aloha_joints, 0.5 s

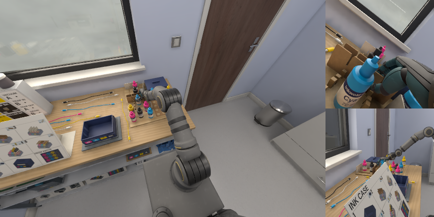R joints 0 55 6 79 -8 -12 15, 701 83 62, 34 20 -92, 94 -5 34, 19, tips 13 24 105, 20 55 105, 5 55 105. Torso joints 543. Base. Camera 12 134 710, 59 -21 -78, -33 -94 0
[-0.008, 0.959, 0.101, 1.387, -0.139, -0.213, 0.260, 0.23, 0.013, 0.024, 0.105, 0.020, 0.055, 0.105, 0.005, 0.055, 0.105, 0.543, 0.000, 0.000, 0.000]

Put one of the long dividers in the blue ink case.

[-0.011, 0.961, 0.099, 1.384, -0.137, -0.213, 0.259, 0.07, 0.013, 0.032, 0.105, 0.020, 0.049, 0.105, 0.005, 0.047, 0.106, 0.543, 0.000, 0.000, 0.000]
